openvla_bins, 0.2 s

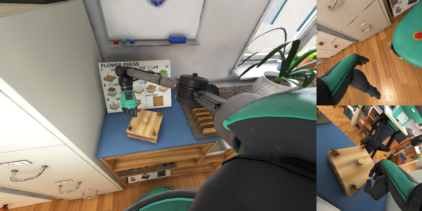R -131 42 618, -7 66 75, 27 73 -62, 1, tips 18 35 105, 18 59 107, 6 43 73, -10 40 65, -21 39 59. L -358 818 458, -1 92 39, 53 33 -78, 96, tips 15 12 123, 21 -106 124, 4 -106 125, -13 -107 122, -28 -104 102. Base. Head -33 43. Camera 1367, 3 -70 -72

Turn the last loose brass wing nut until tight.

126 135 121 129 107 107 10 128 128 128 128 128 128 128 128 128 128 128 128 128 128 128 128 128 128 128 128 128 255 128 128 128 128 128 128 128 128 128 128 128 128 128 128 128 128 128 128 128 128
